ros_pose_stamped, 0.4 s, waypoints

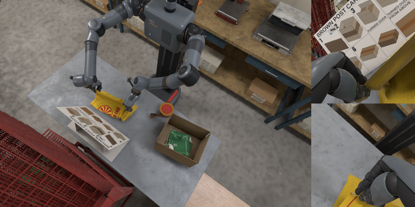R 600 -213 122, 22 3 -97, -98 1 -22, 0, tips 10 41 123, 23 44 123, 6 54 127, -13 48 121. L 562 62 121, 15 3 -99, -99 -3 -15, 0, tips 16 -40 124, 24 -50 125, 6 -48 125, -13 -48 121. Base. Camera 907 447 1299, -37 -19 -91, -58 81 7
right_pose: {position: {x: 0.5996, y: -0.2135, z: 0.1221}, orientation: {x: -0.699, y: 0.706, z: -0.067, w: 0.090}}
right_gripper: {position: 0.0000}
right_thumb: {thumb_x: 0.0097, thumb_y: 0.0411, thumb_z: 0.1230}
right_index: {index_x: 0.0232, index_y: 0.0443, index_z: 0.1227}
right_middle: {middle_x: 0.0056, middle_y: 0.0540, middle_z: 0.1268}
right_ring: {ring_x: -0.0126, ring_y: 0.0479, ring_z: 0.1214}
left_pose: {position: {x: 0.5621, y: 0.0615, z: 0.1209}, orientation: {x: -0.718, y: 0.692, z: -0.045, w: 0.062}}
left_gripper: {position: 0.0000}
left_thumb: {thumb_x: 0.0156, thumb_y: -0.0398, thumb_z: 0.1241}
left_index: {index_x: 0.0237, index_y: -0.0498, index_z: 0.1247}
left_middle: {middle_x: 0.0056, middle_y: -0.0479, middle_z: 0.1249}
left_ring: {ring_x: -0.0126, ring_y: -0.0476, ring_z: 0.1210}
base: {forward: 0.0000, left: 0.0000, turn_left: 0.000}

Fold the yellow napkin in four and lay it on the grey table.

right_pose: {position: {x: 0.5839, y: -0.2135, z: 0.1012}, orientation: {x: -0.706, y: 0.699, z: -0.067, w: 0.094}}
right_thumb: {thumb_x: 0.0201, thumb_y: 0.0683, thumb_z: 0.1113}
right_index: {index_x: 0.0229, index_y: 0.0350, index_z: 0.1182}
right_middle: {middle_x: 0.0056, middle_y: 0.0414, middle_z: 0.1205}
right_ring: {ring_x: -0.0121, ring_y: 0.0473, ring_z: 0.1211}
left_pose: {position: {x: 0.5429, y: 0.0611, z: 0.1003}, orientation: {x: -0.725, y: 0.683, z: -0.054, w: 0.073}}
left_thumb: {thumb_x: 0.0206, thumb_y: -0.0679, thumb_z: 0.1116}
left_index: {index_x: 0.0228, index_y: -0.0330, index_z: 0.1181}
left_middle: {middle_x: 0.0056, middle_y: -0.0397, middle_z: 0.1209}
left_ring: {ring_x: -0.0131, ring_y: -0.0481, ring_z: 0.1209}
